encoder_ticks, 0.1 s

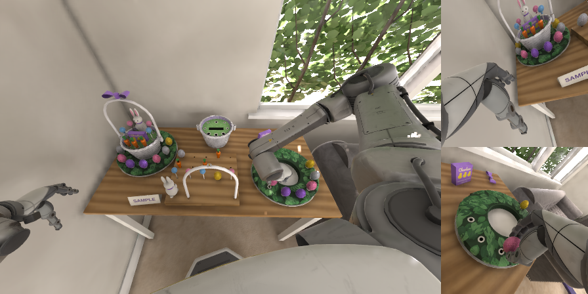R joints 75 64 -111 127 -126 91 -11, 377 -353 109, 0 0 -100, 18 -98 0, 32, tips 14 26 134, 26 74 135, 7 73 135, -11 46 64. L joints -12 58 0 134 38 -72 35, 465 441 185, 0 0 -100, -100 0 0, 104, tips 9 10 133, 25 -112 135, 6 -113 135, -11 -113 131. Torso joints 786. Base. Head -17 49. Camera 129 -22 722, 63 -19 -75, -29 -96 0
2898,2776,782,3498,609,3082,1928,32,14,26,134,26,74,135,7,73,135,-11,46,64,1916,2705,2045,3574,2475,1232,2447,104,9,10,133,25,-112,135,6,-113,135,-11,-113,131,786,0,0,2048,1853,2603

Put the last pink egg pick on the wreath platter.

2895,2772,782,3494,607,3081,1930,17,13,32,133,25,71,135,7,72,134,-11,46,64,1916,2705,2045,3574,2475,1232,2447,104,9,10,133,25,-112,135,6,-113,135,-11,-113,131,786,0,0,2048,1855,2603
